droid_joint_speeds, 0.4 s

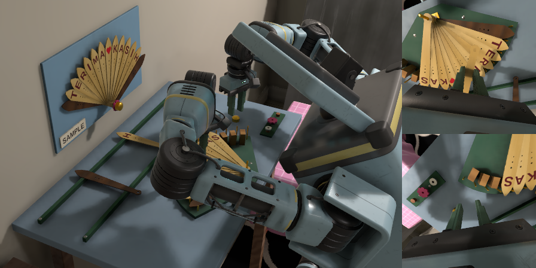R joints 143 46 -89 113 -75 98 -89, 476 -202 895, 0 0 -100, 40 92 0, 29. L joints 144 22 -91 100 107 -92 49, 486 50 893, 0 -1 -100, 50 87 -1, 19. Torso joints 248. Base. Camera 45 1042 1700, 33 -75 -57, -91 -42 3

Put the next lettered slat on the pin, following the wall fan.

[-0.06, 0.00, -0.05, -0.54, -0.15, 0.05, -0.91, 0.73, -0.01, -0.41, 0.11, 0.11, 0.02, 0.06, 0.06, 0.89, 0.004, 0.000, 0.000, 0.000]
